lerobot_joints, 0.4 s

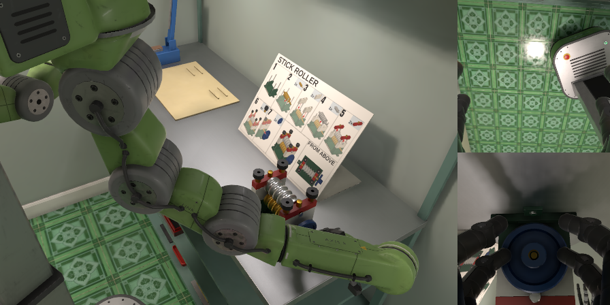R joints 63 9 37 36 162 147 -92, 376 -445 49, 33 69 -64, -90 43 0, 47, tips 18 -31 146, 18 31 147, -18 31 146, -18 -32 147. L joints 10 -39 96 60 70 -159 127, 418 257 207, 0 0 -100, -38 -92 0, 126, tips 18 74 147, 18 -74 147, -18 -74 147, -18 74 147. Torso joints 759. Base. Camera -215 -596 809, 64 43 -63, 57 -82 2
{"right_j1.pos": 63.3, "right_j2.pos": 9.4, "right_j3.pos": 36.6, "right_j4.pos": 36.1, "right_j5.pos": 161.5, "right_j6.pos": 147.0, "right_j7.pos": -91.9, "right_grip.pos": 37, "right_thumb_x.pos": 18.4, "right_thumb_y.pos": -31.4, "right_thumb_z.pos": 146.4, "right_index_x.pos": 18.4, "right_index_y.pos": 31.2, "right_index_z.pos": 146.7, "right_middle_x.pos": -18.4, "right_middle_y.pos": 31.3, "right_middle_z.pos": 146.3, "right_ring_x.pos": -18.4, "right_ring_y.pos": -31.5, "right_ring_z.pos": 146.7, "left_j1.pos": 10.1, "left_j2.pos": -39.5, "left_j3.pos": 96.3, "left_j4.pos": 59.8, "left_j5.pos": 69.5, "left_j6.pos": -158.8, "left_j7.pos": 126.9, "left_grip.pos": 100, "left_thumb_x.pos": 18.4, "left_thumb_y.pos": 74.0, "left_thumb_z.pos": 146.6, "left_index_x.pos": 18.4, "left_index_y.pos": -74.1, "left_index_z.pos": 146.5, "left_middle_x.pos": -18.4, "left_middle_y.pos": -74.1, "left_middle_z.pos": 146.5, "left_ring_x.pos": -18.4, "left_ring_y.pos": 74.1, "left_ring_z.pos": 146.5, "t1.pos": 759.3, "forward.pos": 0.0, "left.pos": 0.0, "turn_left.pos": 0.0}

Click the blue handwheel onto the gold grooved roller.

{"right_j1.pos": 65.6, "right_j2.pos": 11.1, "right_j3.pos": 39.9, "right_j4.pos": 34.1, "right_j5.pos": 154.9, "right_j6.pos": 149.2, "right_j7.pos": -95.4, "right_grip.pos": 59, "right_thumb_x.pos": 18.4, "right_thumb_y.pos": -47.9, "right_thumb_z.pos": 146.4, "right_index_x.pos": 18.4, "right_index_y.pos": 47.4, "right_index_z.pos": 146.8, "right_middle_x.pos": -18.4, "right_middle_y.pos": 47.8, "right_middle_z.pos": 146.3, "right_ring_x.pos": -18.4, "right_ring_y.pos": -47.0, "right_ring_z.pos": 146.7, "left_j1.pos": 10.2, "left_j2.pos": -39.5, "left_j3.pos": 96.3, "left_j4.pos": 59.9, "left_j5.pos": 69.5, "left_j6.pos": -158.8, "left_j7.pos": 126.9, "left_grip.pos": 100, "left_thumb_x.pos": 18.4, "left_thumb_y.pos": 74.0, "left_thumb_z.pos": 146.6, "left_index_x.pos": 18.4, "left_index_y.pos": -74.1, "left_index_z.pos": 146.5, "left_middle_x.pos": -18.4, "left_middle_y.pos": -74.1, "left_middle_z.pos": 146.5, "left_ring_x.pos": -18.4, "left_ring_y.pos": 74.1, "left_ring_z.pos": 146.5, "t1.pos": 759.4, "forward.pos": 0.0, "left.pos": 0.0, "turn_left.pos": 0.0}
